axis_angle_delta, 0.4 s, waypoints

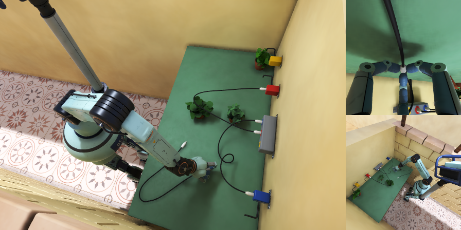R 596 -41 30, 48 26 -83, -5 96 27, 13, tips 0 -16 132, 12 8 132, -12 7 131. Base. Camera 637 -284 1043, -26 42 -87, 95 28 -15

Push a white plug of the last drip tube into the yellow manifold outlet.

position: -1.9 0.1 4.8; rotation: -0.19 -0.59 -0.79 2.7; gripper: 1.1; thumb: 0.0 0.2 -0.1; index: -0.1 -0.3 -0.2; middle: 0.0 0.0 0.0
base: 0.0 0.0 0.0
